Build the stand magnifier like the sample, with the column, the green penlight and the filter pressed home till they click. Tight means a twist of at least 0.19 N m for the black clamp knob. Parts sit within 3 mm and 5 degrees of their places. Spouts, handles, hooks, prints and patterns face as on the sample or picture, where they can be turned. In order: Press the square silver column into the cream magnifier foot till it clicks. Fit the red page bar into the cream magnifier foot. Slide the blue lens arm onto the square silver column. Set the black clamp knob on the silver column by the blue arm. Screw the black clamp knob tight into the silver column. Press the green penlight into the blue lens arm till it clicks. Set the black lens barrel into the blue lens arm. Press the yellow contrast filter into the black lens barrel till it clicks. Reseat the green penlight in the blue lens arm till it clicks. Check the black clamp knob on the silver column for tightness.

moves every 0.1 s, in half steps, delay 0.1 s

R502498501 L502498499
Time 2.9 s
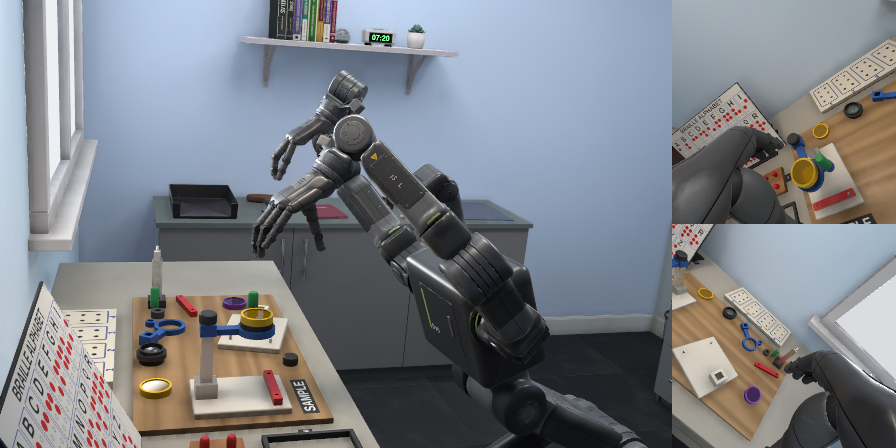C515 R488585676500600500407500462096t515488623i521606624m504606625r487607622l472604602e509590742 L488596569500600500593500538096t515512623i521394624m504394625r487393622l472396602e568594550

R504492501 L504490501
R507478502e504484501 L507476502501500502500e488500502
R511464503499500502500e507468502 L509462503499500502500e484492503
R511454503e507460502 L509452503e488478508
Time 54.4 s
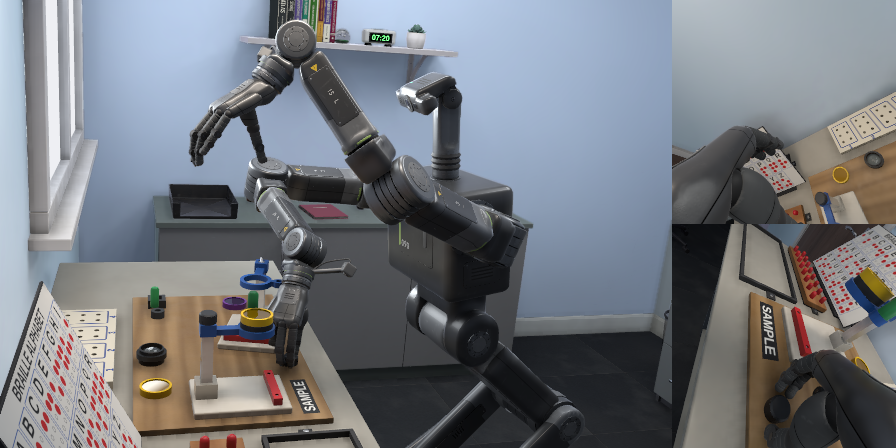C515 R491662600500600500475500403034t515522625i524570626m506571625r490540566l478539559e466593694 L460559571500600500591500542096t515512623i521394624m504394625r487393622l472396602e534567569

Rt500505500i500494500m500495500
Rt500505500i500494500m500495500
Rt500500499i500499500m500495500
Rt500503499i500497499m500499500
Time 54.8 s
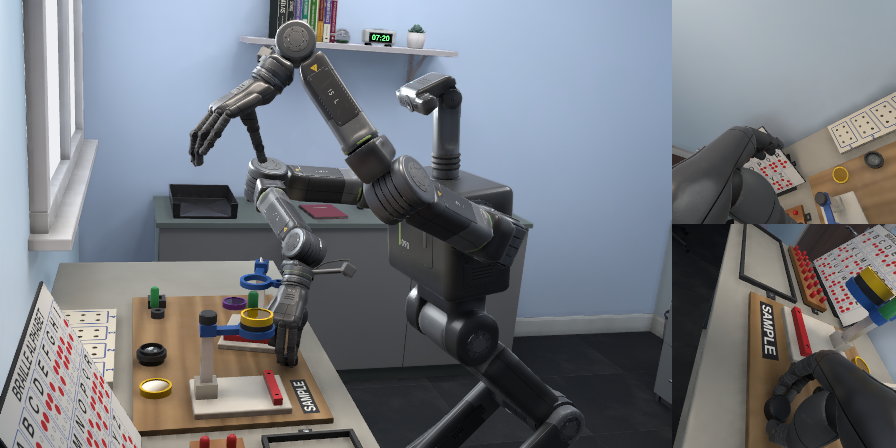C515 R491662600500600500475500403025t515525625i524565626m506565625r490540566l478539559e466593694 L460559571500600500591500542096t515512623i521394624m504394625r487393622l472396602e534567569

Rt501508498i499496499m500499499r500500499
R502494501t501513497i499494498m500498498r500500497l501500497
R502480501500496500500m500496498
R501462504500490500500t501511498r500500497
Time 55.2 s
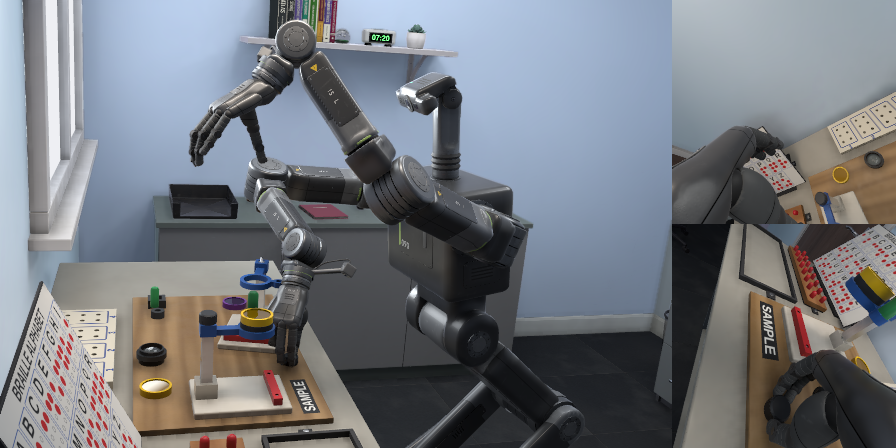C515 R491662600500600500475500403024t515526624i524565626m506565625r490540564l479539558e466592694 L460559571500600500591500542096t515512623i521394624m504394625r487393622l472396602e534567569

R499440504500482500500i499493498r500500497l501500498e500460515
R498424507500472500500l500500498e500454521
R495416512498466501500r500500497l500500498e497462532
R495418518500466500500l500500498
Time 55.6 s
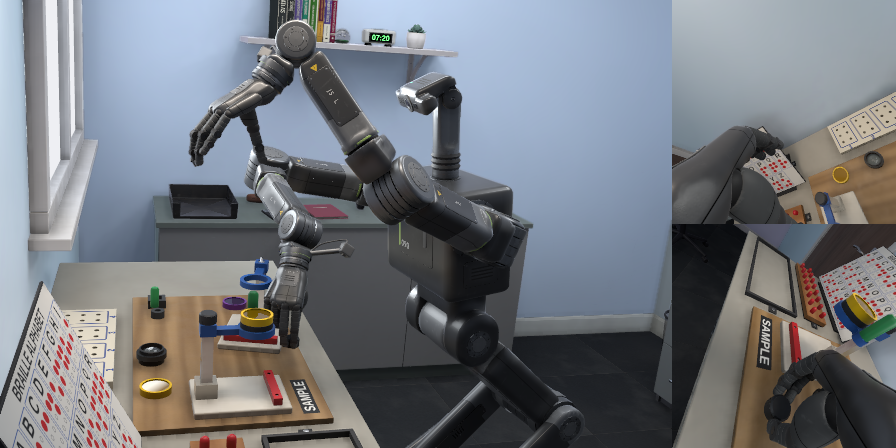C515 R490648600500600500491500400023t515526624i524565625m506565625r490540561l479539555e466584699 L460559571500600500591500542096t515512623i521394624m504394625r487393622l472396602e534567569

R489418526500466500500r500501497l500501498
R487422533500464500500t501511497l500501498
R484426543500464500500t501512497l500501498
R480434550500466500500r500501499
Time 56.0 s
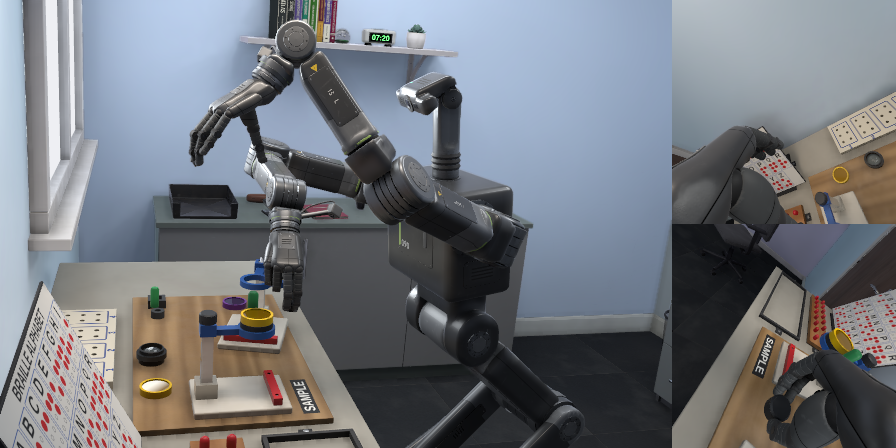C515 R488631606500600500518500402023t515527624i524565625m506565625r490541558l478540552e465582707 L460559571500600500591500542096t515512623i521394624m504394625r487393622l472396602e534567569

R476446559500466500500m500495498l500501499
R474458566500464500500e494510548
R470470574502464499500t502512497r499501499e495512545
R469478576502464499500e495518547
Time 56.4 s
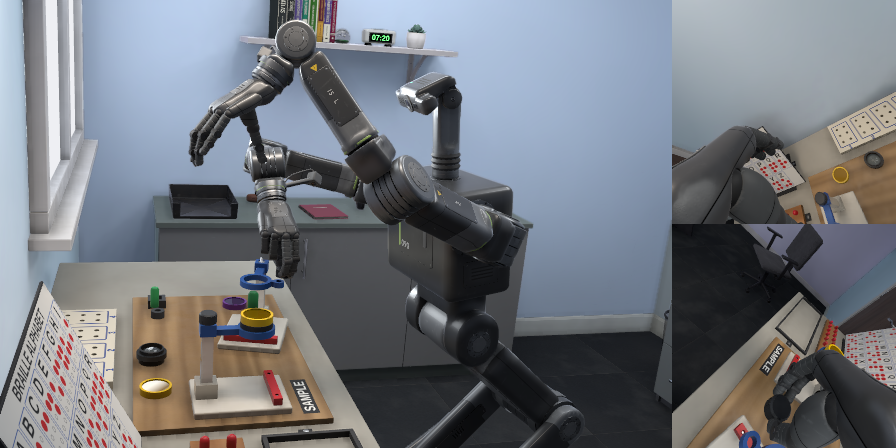C515 R482620619500600500543500410023t515527624i524565625m507565625r490541557l478541551e463584718 L460559571500600500591500542096t515512623i521394624m504394625r487393622l472396602e534567569

R469484576500464500500e497520545
R469488576500466500500
R469492576502466501500
R470500574502466501500
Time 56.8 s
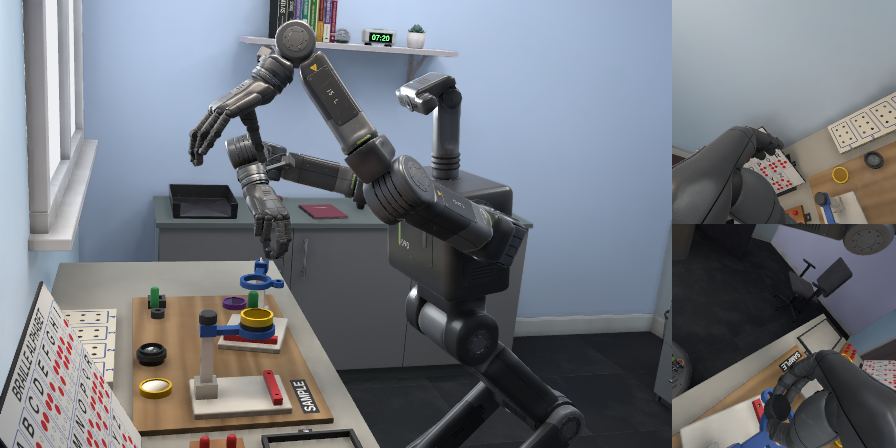C515 R475617636500600499565499424023t515527624i524565625m507565625r490542556l478542551e463588728 L460559571500600500591500542096t515512623i521394624m504394625r487393622l472396602e534567569

R479516554502474499500
R488526531502484499500
R495520512
hold
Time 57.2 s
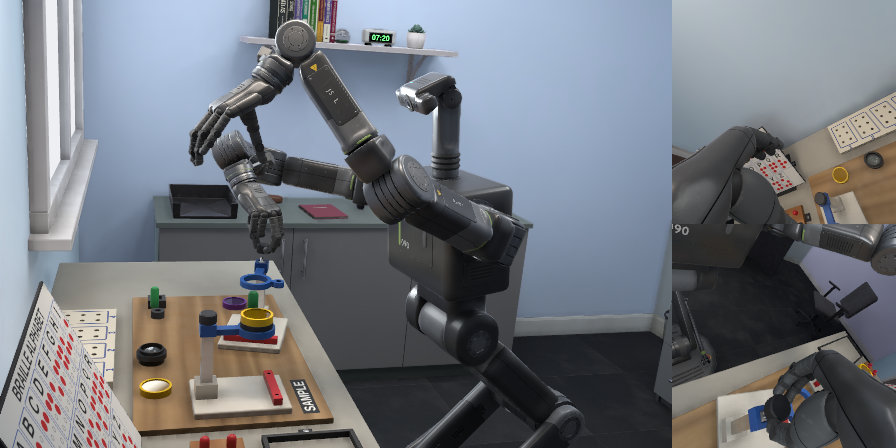C515 R470620646500600500577499436023t515527624i524565625m507565625r490542556l478542551e463592732 L460559571500600500591500542096t515512623i521394624m504394625r487393622l472396602e534567569

hold
hold
hold
R502502499502500499500
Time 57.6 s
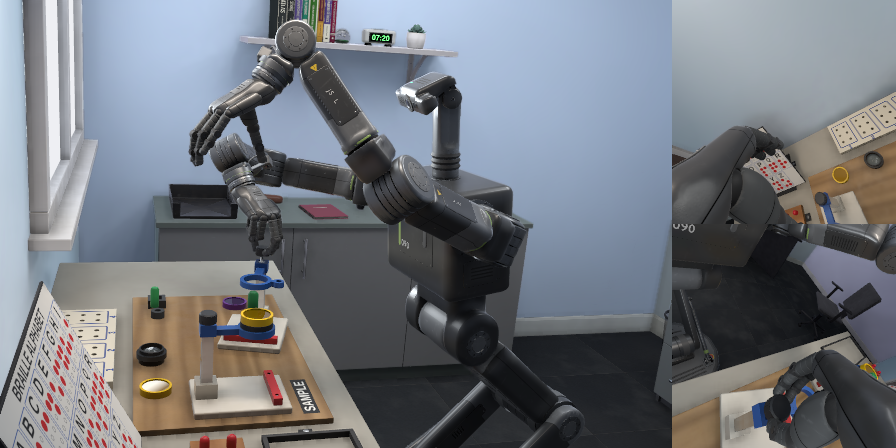C515 R470621646500600500577500436023t515527624i524565625m507565625r490542556l478542551e463592731 L460559571500600500591500542096t515512623i521394624m504394625r487393622l472396602e534567569

R502504499
R502506499502500499500e499498498
R502506499e500498500
R502506499e500502500
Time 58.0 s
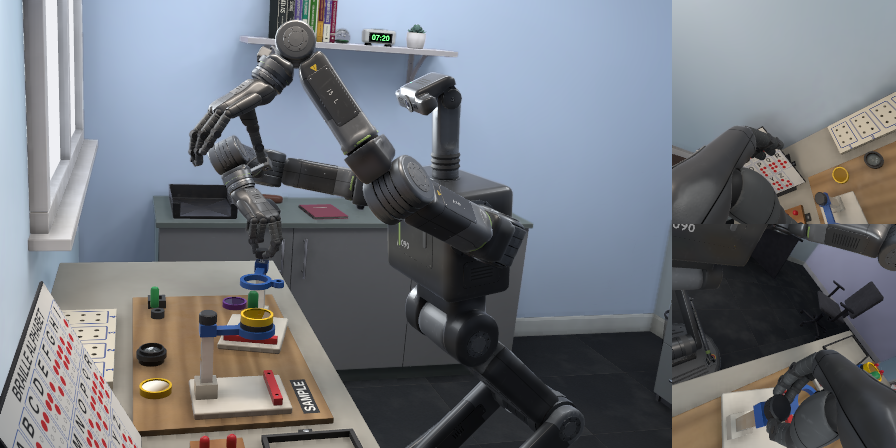C515 R470622646501600502577500436023t515527624i524565625m507565625r490542556l478542551e463592731 L460559571500600500591500542096t515512623i521394624m504394625r487393622l472396602e534567569

R502508501t501510498m499497499r500501499
R502510501t501508499i499494499r500501500
R502510501t501509498
R502498501t501511498
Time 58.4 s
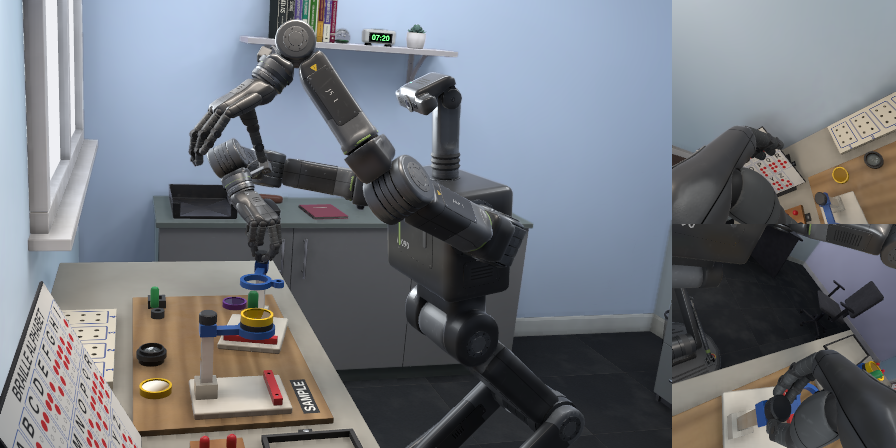C515 R470624646501600501577500436023t515526625i524564626m506564624r490543556l478542551e463592731 L460559571500600500591500542096t515512623i521394624m504394625r487393622l472396602e534567569

hold
Ri499494498
hold
hold
R502498499
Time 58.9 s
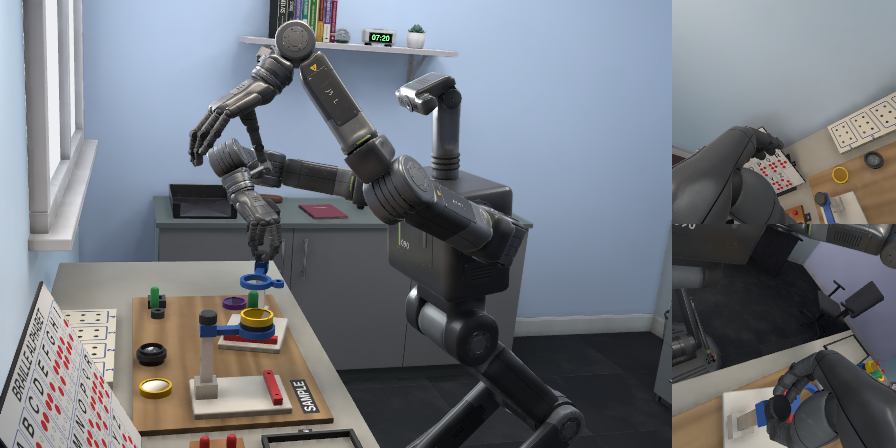C515 R470624646501600501577500436023t515526625i524565625m506565625r490543556l478542551e463592731 L460559571500600500591500542096t515512623i521394624m504394625r487393622l472396602e534567569

R502498499500504500500t502511497i499493498
R502500501499514502500
R502500501497532503500t501512497
R502498501498554501500m500496499
R502498501498572501500e514482554
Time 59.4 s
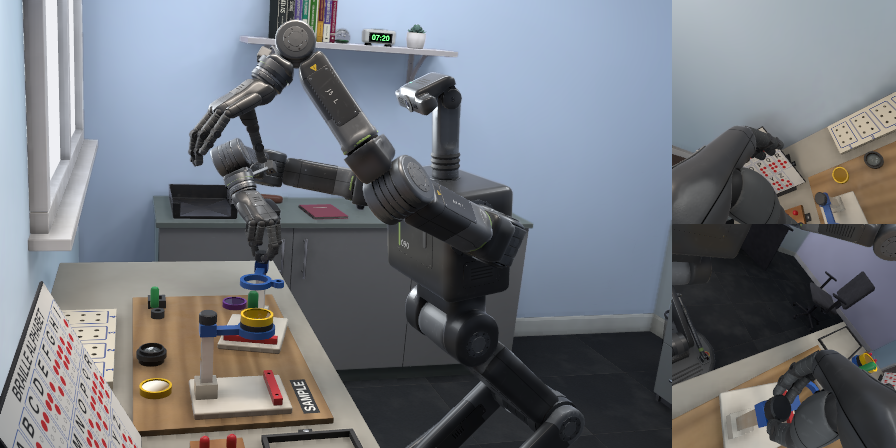C515 R470624646500600501564500424023t514526624i524564625m506565625r490543556l478542551e464592737 L460559571500600500591500542096t515512623i521394624m504394625r487393622l472396602e534567569

R502500501501584502500
R502500501500590500500
R502498501498592501500
R502500501500588500500t504512497e512458513
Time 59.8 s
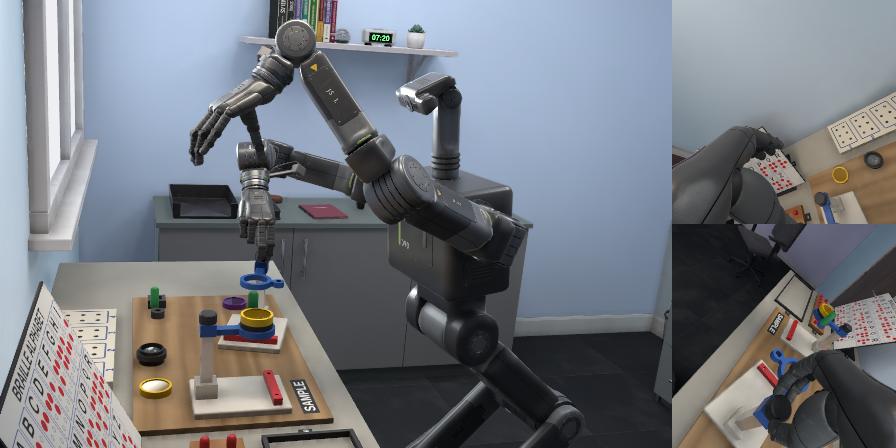C515 R470624646500600501506501400023t513527624i524564625m506565625r490543556l478542551e467585747 L460559571500600500591500542096t515512623i521394624m504394625r487393622l472396602e534567569

R502500499499588498500
R502498499500590500500
R502498501500594500500
R504500499500600500500e498448430
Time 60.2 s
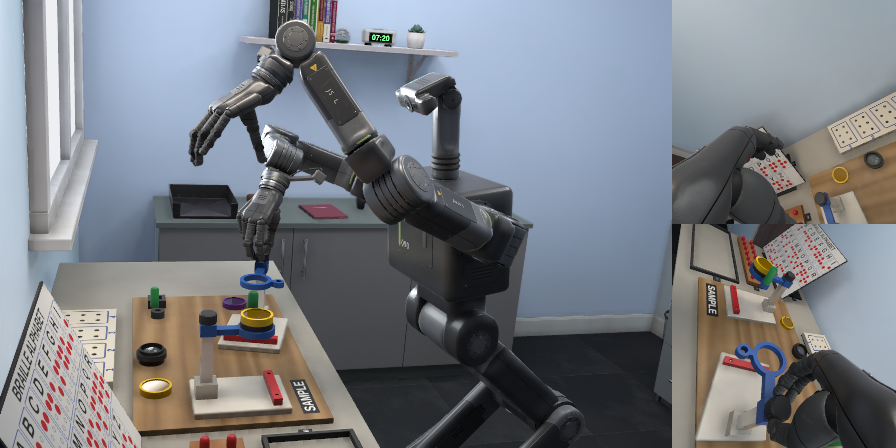C515 R470624646500600500443500418023t514527624i524565625m506565625r490543556l478542551e468576743 L460559571500600500591500542096t515512623i521394624m504394625r487393622l472396602e534567569

R504500499502602499500
R504498499502600499500
R504498499502602499500
R504500499502602499500e519452396
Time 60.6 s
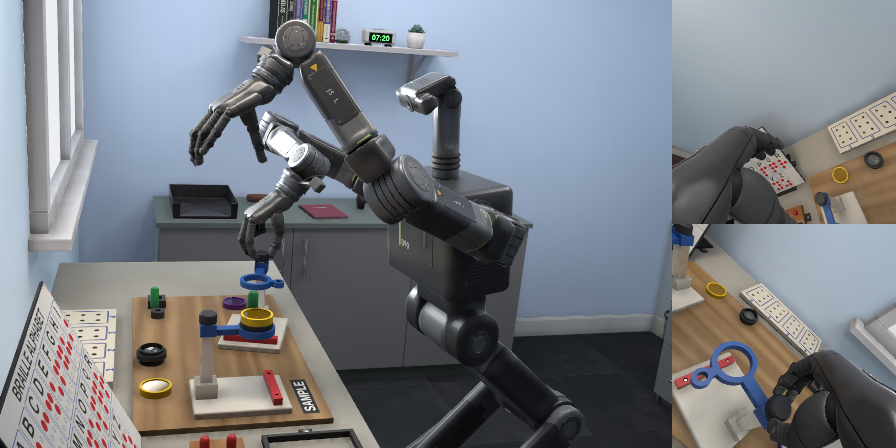C515 R470624646501600499402501479023t515527624i524565625m506565625r490543556l478542551e468567724 L460559571500600500591500542096t515512623i521394624m504394625r487393622l472396602e534567569

R504500499504602499500e540428402
R504498501504602499500e557420404
R504498501502600499500e556436414
R502498499500600500500
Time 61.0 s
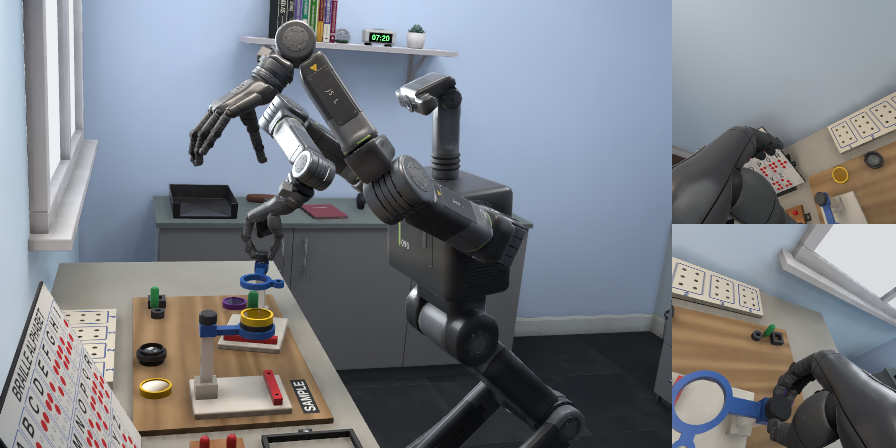C515 R470624646500600500414501552023t515527624i524565625m506565625r490543556l478542551e478552705 L460559571500600500591500542096t515512623i521394624m504394625r487393622l472396602e534567569

R502498499502594499500e521496439
R502500501501580498500e524492449
R504498499499550498500
R504498499500520500500
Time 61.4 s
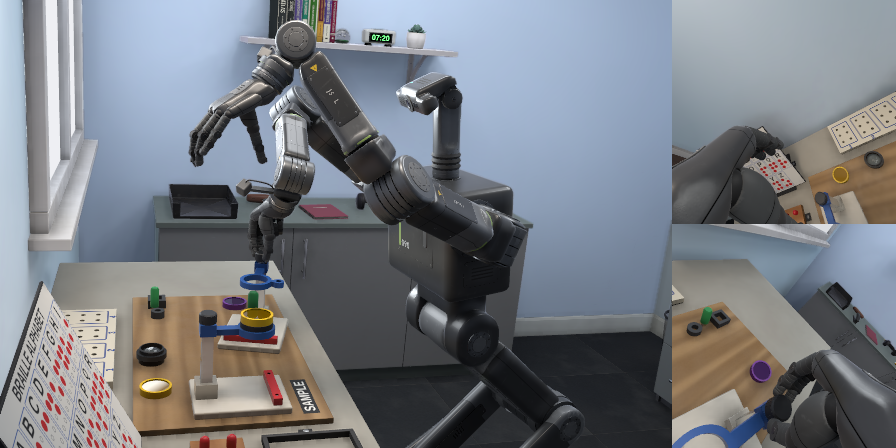C515 R470624646500600500462500592023t514527624i524565625m506565625r490543556l478542551e483551695 L460559571500600500591500542096t515512623i521394624m504394625r487393622l472396602e534567569

hold
hold
R502498501499494498500t503510498
R501498504499486498500t501505499i499497499m500498499
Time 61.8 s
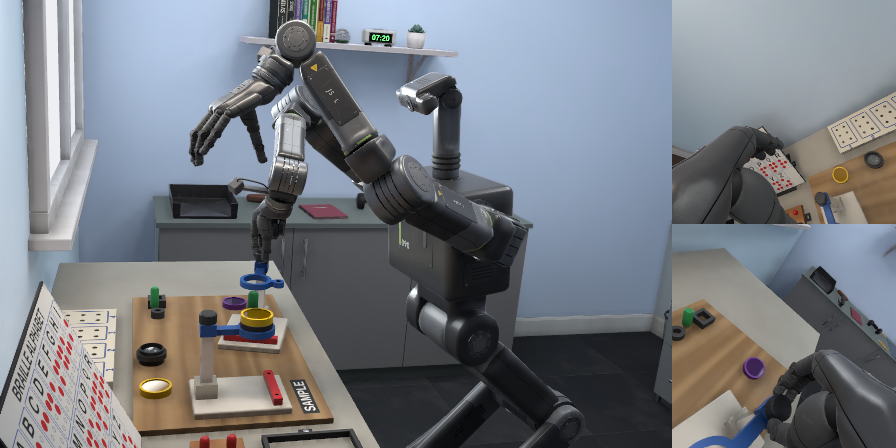C515 R470624646499600500465500594023t515527624i524565625m506565625r490543556l478542551e483551695 L460559571500600500591500542096t515512623i521394624m504394625r487393622l472396602e534567569

R501498504499470498500t499500500i500501500m500501500
R502498501500450500500t500499500
R501498502500424500500t500499500i500502500m500502500e500486535
R501498502500406500500t500498500i500502500m500503500
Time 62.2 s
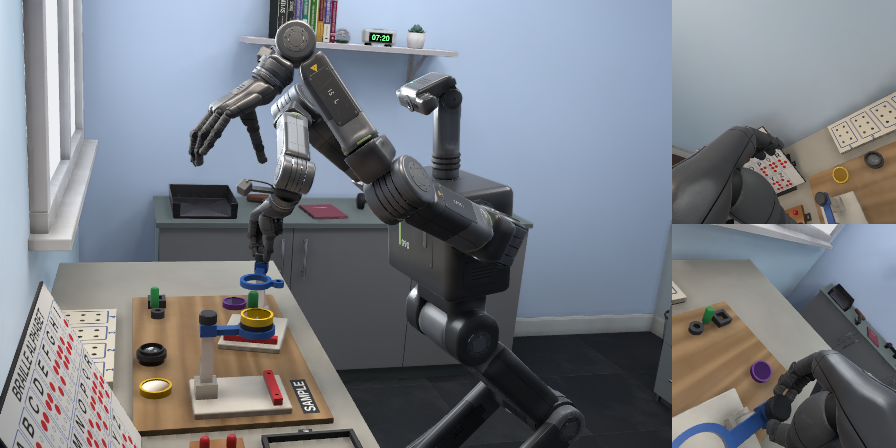C515 R470624646500600500439500580026t515526624i524567626m506566625r490543556l478542551e482549700 L460559571500600500591500542096t515512623i521394624m504394625r487393622l472396602e534567569

R501498502500396500500t500496500i500504500m500504500
R502498501500396500500t500496500i500505500m500505500r500499502l501498502e483502582
R502498501500394500500r500498506l501498505
R502498501500394500500t500499500r500499504l500499504e478524601
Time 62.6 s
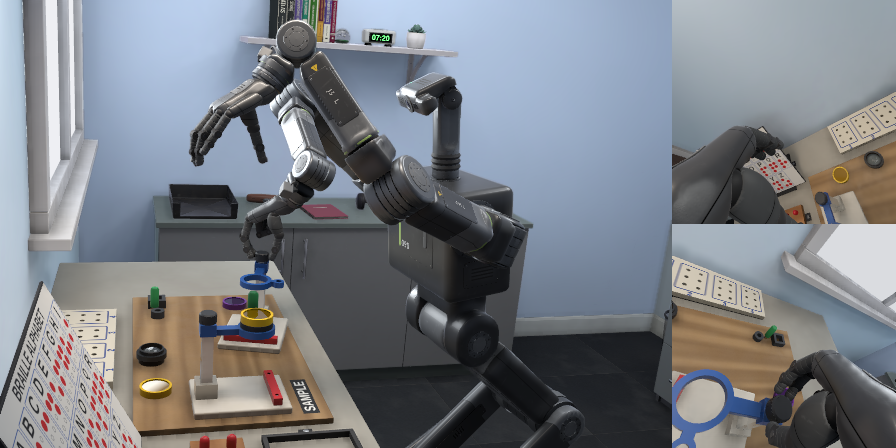C515 R470624646501600500401501513035t515522624i524571625m506571625r490542558l478540552e479549718 L460559571500600500591500542096t515512623i521394624m504394625r487393622l472396602e534567569

R501498502500396500500l500499503
R501498502498398501500r500500502l500500502
R502500501498400501500e486554592
R501500502500406500500r500500502l501500502
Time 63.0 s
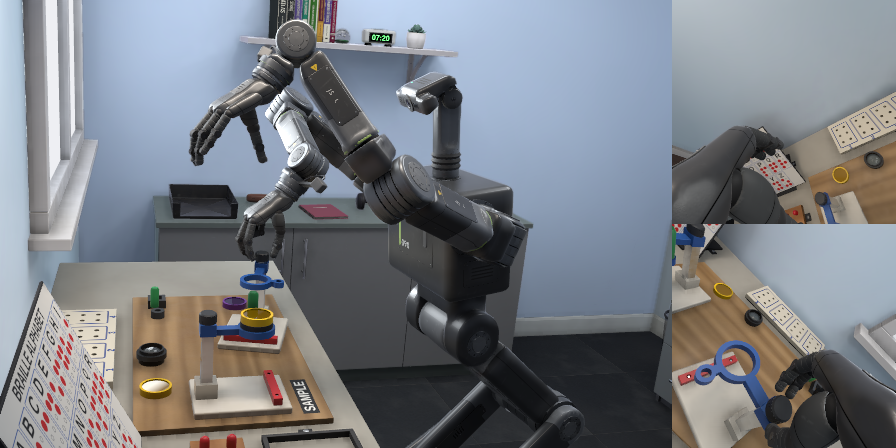C515 R470624645500600500421500439036t515521624i524573625m506573625r490541562l478539557e475559739 L460559571500600500591500542096t515512623i521394624m504394625r487393622l472396602e534567569

R501498502500412500500r500500502
R501498502499416498500r500500502l501500502
R502498499499418498500r500500502
R502500499500420500500l500500501
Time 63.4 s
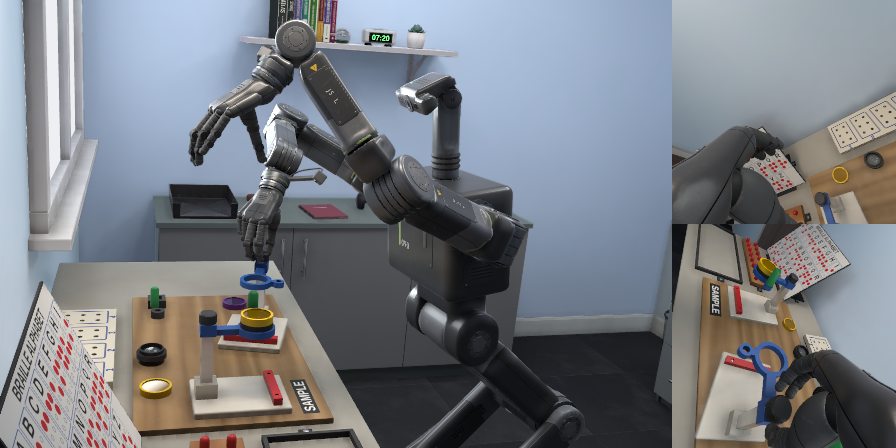C515 R470624646500600501475501403036t515521624i524573625m506573625r490541565l479539559e472570748 L460559571500600500591500542096t515512623i521394624m504394625r487393622l472396602e534567569

R501500502501420502500r500499501
R502500501500414500500
R502498499500404500500
R502498499500398500500e474536435
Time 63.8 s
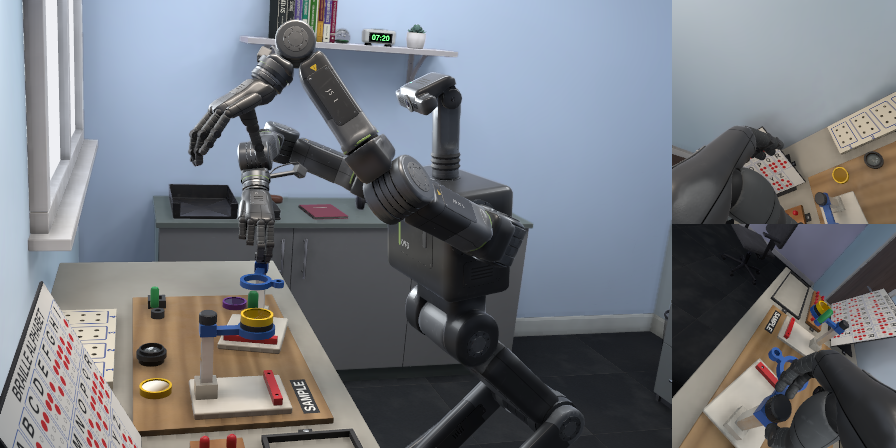C515 R470624646500600501537501407036t515521624i524573625m506573625r490540566l478539559e466582742 L460559571500600500591500542096t515512623i521394624m504394625r487393622l472396602e534567569

R504500499500396500500
R504498499500394500500
R502498501500394500500e490510403
R502498501501402502500
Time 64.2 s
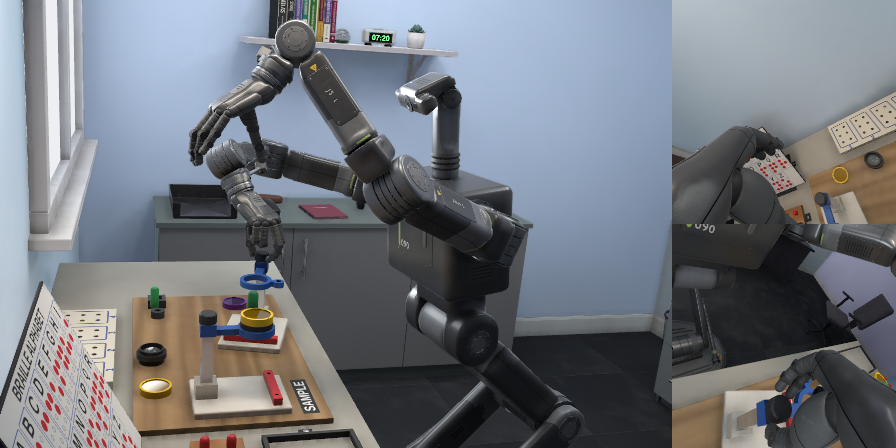C515 R470624646501600500592499461036t515521624i524573625m506573625r490540566l478539559e463586723 L460559571500600500591500542096t515512623i521394624m504394625r487393622l472396602e534567569

R502498501501412502500
R502500501501434502500e504498438
R500500500501468502500
R501498502
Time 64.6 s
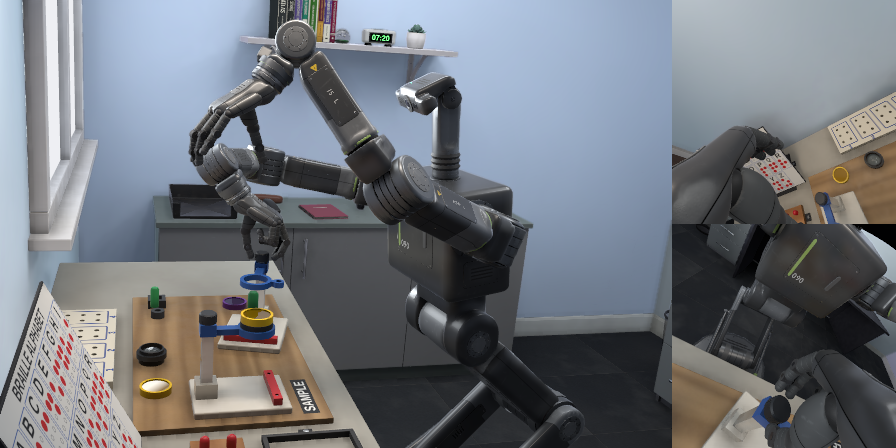C515 R470624646501600499599500516036t515521624i524573625m506573625r490540566l478539559e463586711 L460559571500600500591500542096t515512623i521394624m504394625r487393622l472396602e534567569

hold
hold
hold
R502498499500504500500t500502500i500497500m501498500
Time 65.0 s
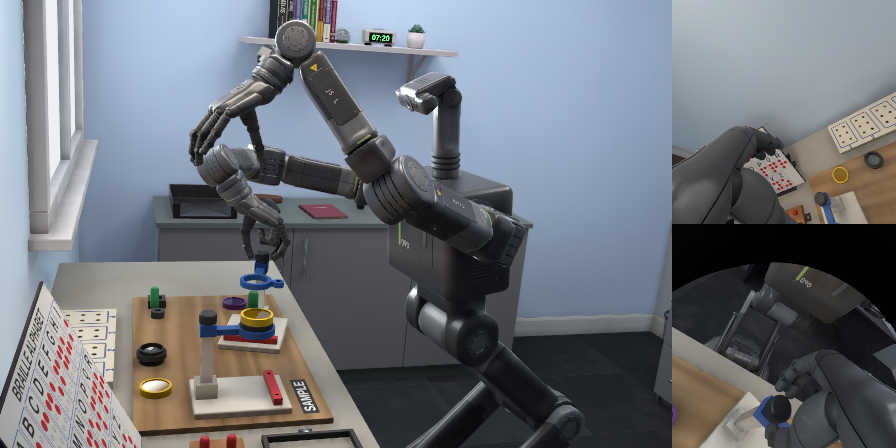C515 R470624646500600500598500517036t515521624i524573625m506573625r490540566l478539559e463586711 L460559571500600500591500542096t515512623i521394624m504394625r487393622l472396602e534567569

R502498501500510500500t500505500i500495500m501496500
R502498501500516500500i500495500m500496500
R501498502500522500500t500504500i500494500m500495500
R501498502500540500500t500499500i500494500m500496500
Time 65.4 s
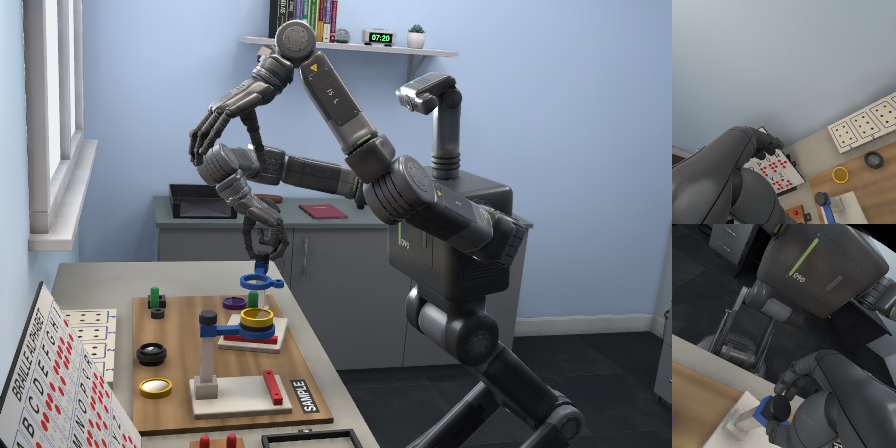C515 R470624646500600500600500506027t515525624i524567626m506568625r490540566l478539559e463587713 L460559571500600500591500542096t515512623i521394624m504394625r487393622l472396602e534567569

R501498502501560502500i500494500m500496500e498498555
R503498503501580502500i499500499m500495500
R501498502498594501500t501502500i499498499m499500500e506492588
R498498501498602501500t501506499i499496499m500499499r500500499
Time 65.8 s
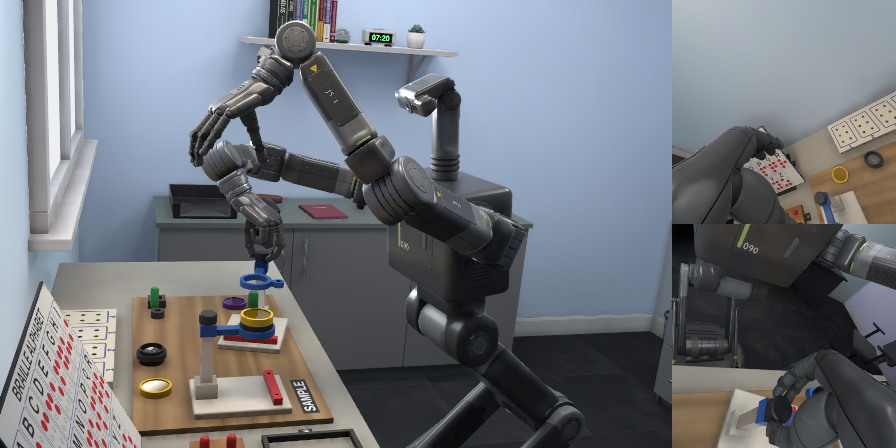C515 R470624646500600501587501451026t514524624i524564625m506565626r490540566l478539559e463586728 L460559571500600500591500542096t515512623i521394624m504394625r487393622l472396602e534567569

R501498502498604501500t501511498i499493499m500497498r500500497l501500497e521476590
R501496502498602501500t501512497i499492498m500495498
R500496500498600501500r500500497e529454562
R500498500498590501500t502510498m500495498r500500497l501500497
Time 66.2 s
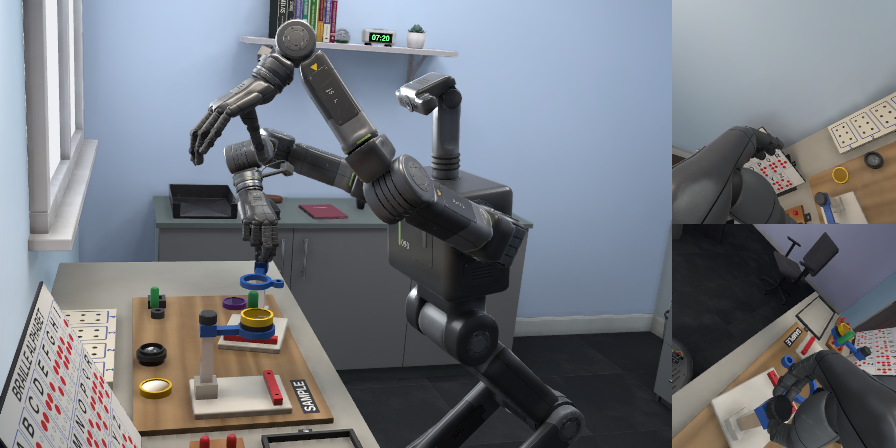C515 R470624646500600501529501404023t514527624i524564626m506565625r490540563l479539557e468578745 L460559571500600500591500542096t515512623i521394624m504394625r487393622l472396602e534567569

R502496501498582501500e528442525
R502496501500580500500r500500497
R502496501500580500500r500501497l500500498
R502496501500580500500
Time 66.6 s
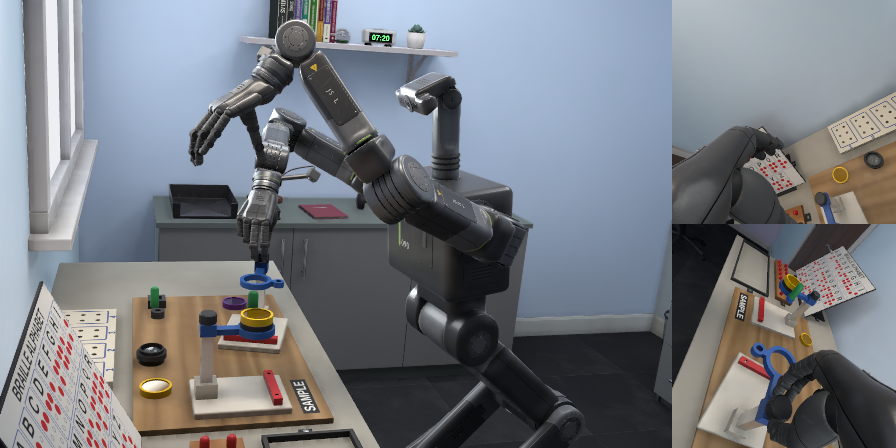C515 R470624646500600500469500405023t514527624i524564626m507565625r490540559l479539554e473566747 L460559571500600500591500542096t515512623i521394624m504394625r487393622l472396602e534567569

R502496501500584500500
R502498501501588502500r500501498l500501499
R502498501501592502500
R502496501502600499500
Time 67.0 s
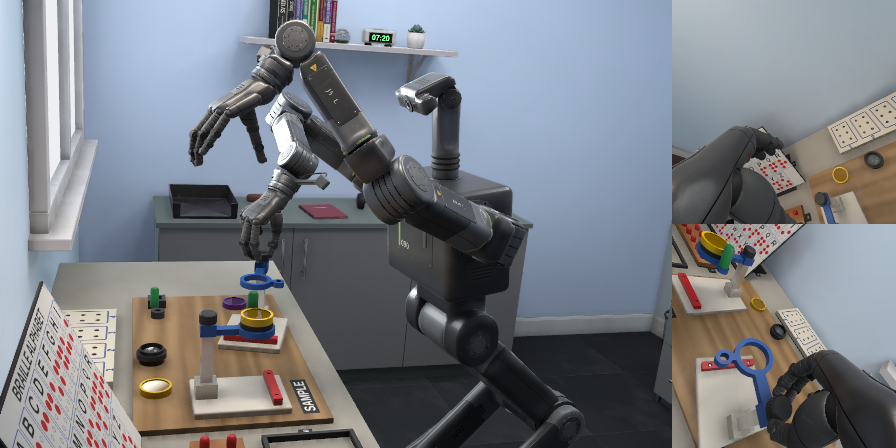C515 R470624646500600500418500443023t514527624i524564626m507565625r490541557l479540552e476556736 L460559571500600500591500542096t515512623i521394624m504394625r487393622l472396602e534567569

R502496499502604499500t502509498i498492498r499501499l500501499e518452394
R504498499502604499500
R504496501500604500500e523472397
R502496501500604500500
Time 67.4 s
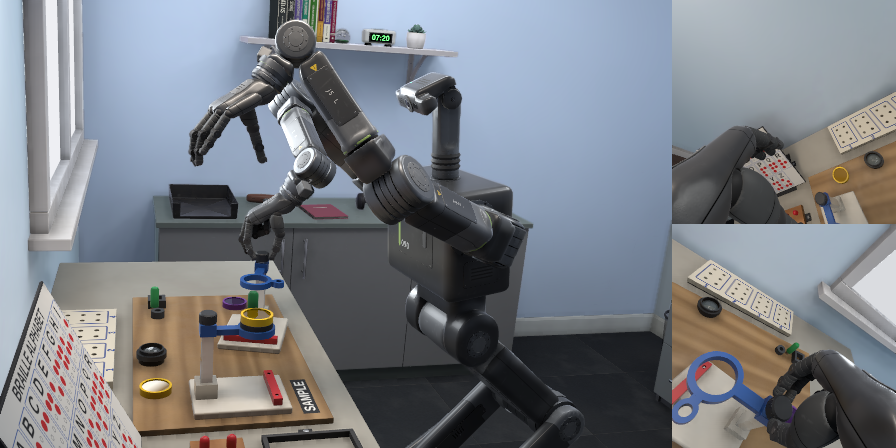C515 R470624646501600500401501517023t515527624i524564626m507565625r490542556l478541551e480548714 L460559571500600500591500542096t515512623i521394624m504394625r487393622l472396602e534567569

R504498501502604499500
R504498501502604499500e514508423
R504498501500598500500
R504496501500586500500
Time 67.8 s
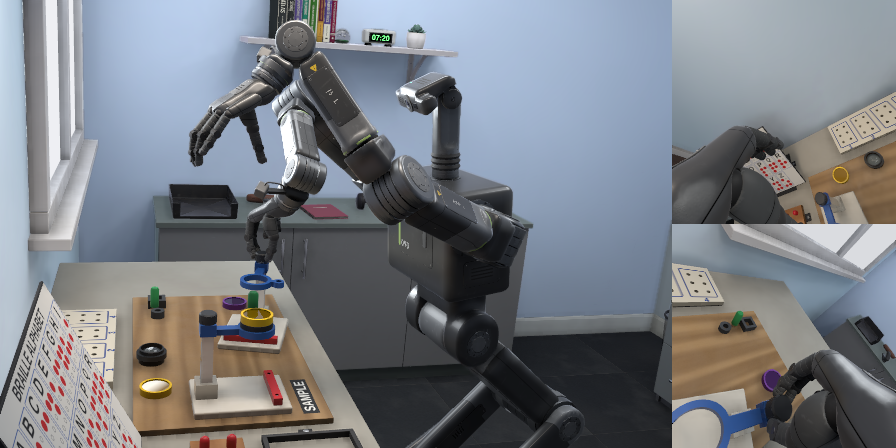C515 R470624646500600500441500581023t515527624i524564626m507565625r490542556l478541551e483549698 L460559571500600500591500542096t515512623i521394624m504394625r487393622l472396602e534567569

R504496501500560500500
R504498501499528498500
R504498501499508498500
hold
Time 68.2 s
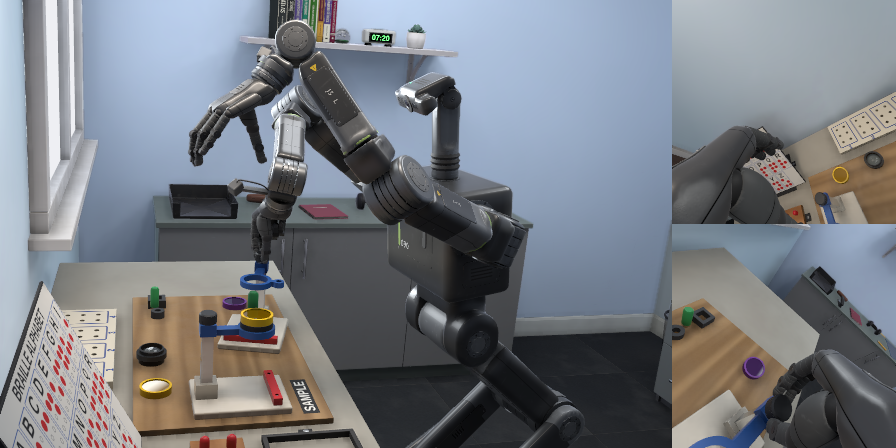C515 R470624646500600500466499594023t515527624i524564626m507565625r490542556l478541551e483551694 L460559571500600500591500542096t515512623i521394624m504394625r487393622l472396602e534567569

hold
R502496501498494499500t501505499i499495499m500498500
R501496504498484499500t500501500i500499500m500499500
R501498504499466498500t500499500i500501500m500501500
